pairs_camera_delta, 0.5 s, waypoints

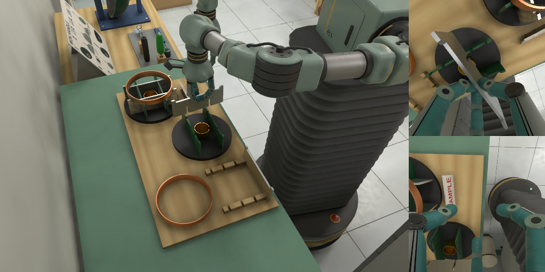R 7 -291 1166, 0 65 76, 99 10 -8, 68, tips 0 -42 147, 36 21 147, -36 21 147. L -19 -125 1032, 0 65 76, -38 -70 61, 0, tips 0 10 146, 3 -5 145, -7 -5 144. Base. Camera 873, 1 -65 -76

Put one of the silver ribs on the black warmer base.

R: position x=+0 y=+0 z=+0 grip=+1 thumb thumb_x=+0 thumb_y=-1 thumb_z=+0 index index_x=+1 index_y=+0 index_z=+0 middle middle_x=+0 middle_y=+0 middle_z=+0 | L: position x=-3 y=+11 z=+22 rotation rx=+0.2 ry=+0.5 rz=+1.1 grip=+21 thumb thumb_x=+0 thumb_y=-23 thumb_z=-14 index index_x=-23 index_y=+17 index_z=-21 middle middle_x=+24 middle_y=+15 middle_z=-20 | base forward=+0 left=+0 turn_left=+0.0
